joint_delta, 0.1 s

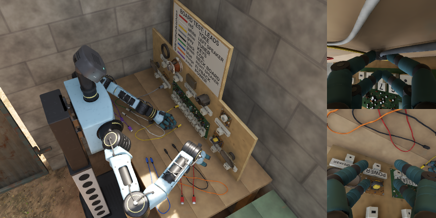R joints 115 104 -113 127 89 -67 -97, 418 -359 198, 41 24 -88, -50 86 0, 40, tips 18 -28 131, 19 28 131, -19 28 131, -19 -28 131. L joints 28 35 -70 110 -2 -43 -40, 476 -8 27, 67 -48 -56, 58 81 0, 11, tips 19 13 130, 19 -14 131, -19 -4 131, -19 6 130. Torso joints 708. Base. Camera -48 -882 1318, 31 59 -75, 88 -47 0

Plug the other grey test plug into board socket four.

R500500500500500500500501i500500500m500500500r500500500 L502502500504504497499489t500489495i500519491m500519489r500483490 B500500500
